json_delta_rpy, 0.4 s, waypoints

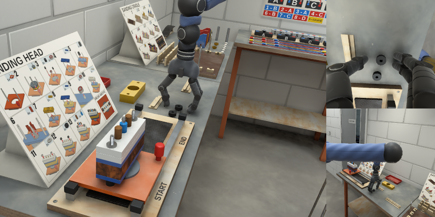R 586 -430 24, 0 1 -100, -100 8 0, 67, tips 0 -46 177, 15 44 178, -15 44 178. Base. Camera 494 626 521, 12 -89 -44, -98 -19 10

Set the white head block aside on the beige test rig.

{"arm": {"position": {"x": 0.6, "y": 3.9, "z": 141.1}, "thumb": {"thumb_x": 0.0, "thumb_y": -0.3, "thumb_z": 0.6}, "index": {"index_x": 0.0, "index_y": 0.6, "index_z": 0.0}, "middle": {"middle_x": 0.0, "middle_y": 0.6, "middle_z": 0.0}}}
